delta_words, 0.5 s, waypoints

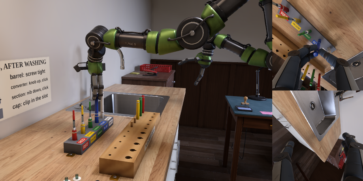R 304 164 1342, -56 70 44, -54 -72 44, 126, tips 0 -75 146, 12 74 147, -12 74 147. L -158 217 937, 5 99 -11, -39 12 91, 3, tips 0 11 145, 12 -9 146, -12 -9 146. Base. Camera 365, 0 20 98, 100 -2 0

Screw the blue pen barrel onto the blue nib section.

R right 0 tipaway 0i500500500m500500500 L right 1 down 4 away 1 tipaway 1 cw 19 close 2t500494498i500505498m500505498 B500500500
